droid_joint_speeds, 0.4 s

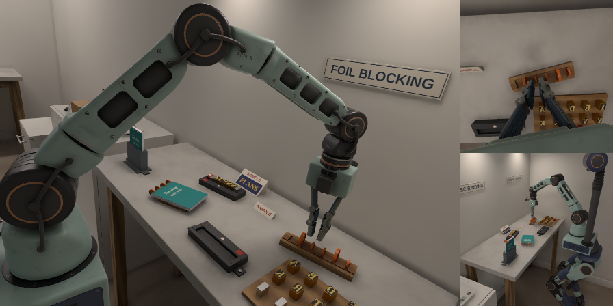R joints 14 39 -8 79 6 61 -41, 574 -196 76, 0 0 -100, 29 -96 0, 13. Torso joints 260. Base. Camera 13 -504 491, 59 72 -37, 80 -60 10

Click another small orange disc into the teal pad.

[0.01, 0.08, 0.01, 0.06, 0.01, -0.15, -0.01, 0.91, 0.000, 0.000, 0.000, 0.000]
